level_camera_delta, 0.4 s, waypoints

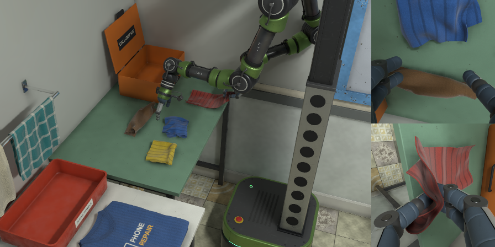R 220 1333 1998, -63 75 23, -70 -67 25, 0, tips 0 -7 146, 12 5 147, -12 6 147. L -100 1297 1810, -15 97 20, -34 14 -93, 79, tips 0 49 145, 12 -48 146, -12 -47 147. Base. Camera 1401, 1 60 80, 100 -1 0

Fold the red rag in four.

R502462499500500503500t500524486i500481490m500482490 L500500500500500500501t500500500i500500500m500500500 B500500500
